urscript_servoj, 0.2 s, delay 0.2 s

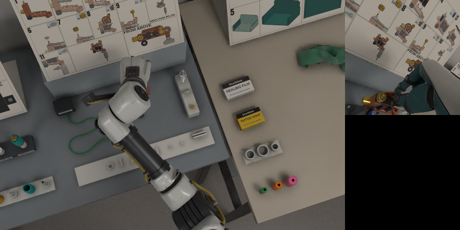R joints 32 20 79 -12 -77 38, 572 -471 224, 6 -12 -99, 69 -71 13, 0, tips 17 40 124, 21 52 126, 6 45 63, -10 43 56, -22 42 51. Torso joints 451. Base. Camera 200 -209 1327, 19 -22 -96, -75 -66 0
servoj([0.5525, 0.3563, 1.3727, -0.2039, -1.3506, 0.6707])
rq_move(255)
set_thumb([0.017, 0.040, 0.124])
set_index([0.021, 0.052, 0.126])
set_middle([0.006, 0.045, 0.063])
set_ring([-0.010, 0.043, 0.056])
set_little([-0.022, 0.042, 0.051])
set_torso([0.451])
set_base([0.000, 0.000, 0.0000])

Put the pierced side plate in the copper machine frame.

servoj([0.5489, 0.3549, 1.3658, -0.2062, -1.3416, 0.6739])
set_thumb([0.021, 0.054, 0.119])
set_index([0.019, 0.037, 0.120])
set_little([-0.022, 0.042, 0.050])
